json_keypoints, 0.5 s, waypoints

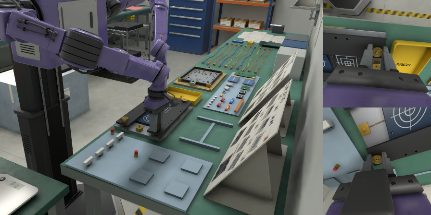R 428 32 52, 0 0 -100, 17 98 0, 25. L 291 322 51, 0 0 -100, 10 100 0, 25. Base. Camera 846 -834 597, -38 82 -44, 90 44 4
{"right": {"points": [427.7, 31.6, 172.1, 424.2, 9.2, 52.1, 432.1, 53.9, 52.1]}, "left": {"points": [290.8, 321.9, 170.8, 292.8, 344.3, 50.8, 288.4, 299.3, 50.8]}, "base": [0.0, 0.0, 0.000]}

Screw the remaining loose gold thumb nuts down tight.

{"right": {"points": [427.1, 32.5, 171.9, 412.1, 26.9, 51.9, 442.7, 37.2, 51.9]}, "left": {"points": [289.8, 322.0, 170.5, 305.3, 326.0, 50.5, 273.9, 318.3, 50.6]}, "base": [-0.1, 0.0, 0.000]}
